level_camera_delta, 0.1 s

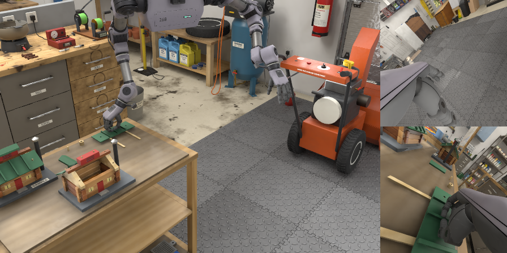R -408 991 1712, -5 100 -4, -81 -6 -59, 0, tips 15 37 108, 21 53 109, 5 44 72, -11 40 64, -27 38 58. L 427 824 1761, 0 100 0, -41 0 91, 96, tips 15 12 123, 26 -105 124, 5 -106 125, -16 -106 122, -40 -102 103. Base. Camera 1755, 0 49 87, 100 1 0

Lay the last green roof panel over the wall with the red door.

R500495492500500500501t504522486i499480485m500500497r500500497l500500498 L500500500 B500500500
